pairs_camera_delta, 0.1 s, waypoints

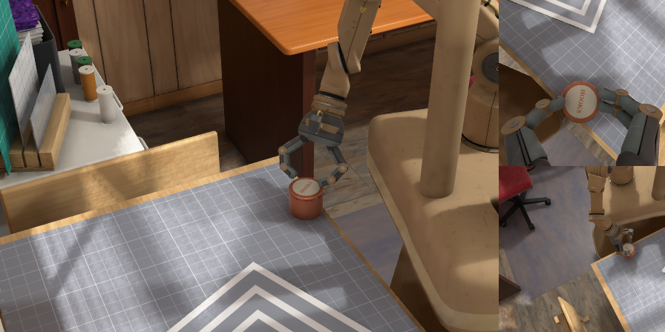R 98 29 1422, -29 96 6, -93 -30 21, 39, tips 0 -28 108, 10 26 110, -10 26 110. Camera 943, -3 -80 -60

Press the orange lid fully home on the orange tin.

position x=+0 y=+3 z=+1 rotation rx=-0.2 ry=-0.8 rz=+0.2 grip=-2 thumb thumb_x=+0 thumb_y=+1 thumb_z=-1 index index_x=+0 index_y=-2 index_z=+0 middle middle_x=+0 middle_y=-2 middle_z=+0
